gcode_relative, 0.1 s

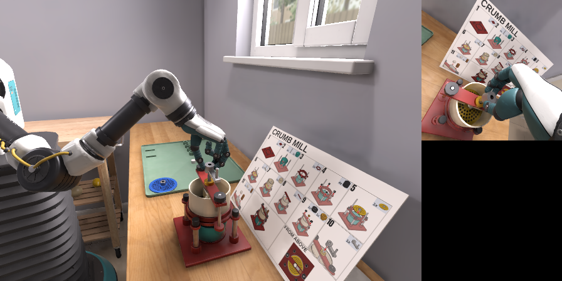R 545 -540 227, 0 -4 -100, 95 -30 1, 15, tips 14 32 124, 24 60 125, 6 63 125, -10 43 56, -22 42 51. Base. Camera 298 -992 490, 45 82 -36, 88 -48 1

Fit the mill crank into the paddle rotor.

G91 G1 X0.4 Y0.0 Z-2.5 A0.0 B0.0 C0.0 S0.0
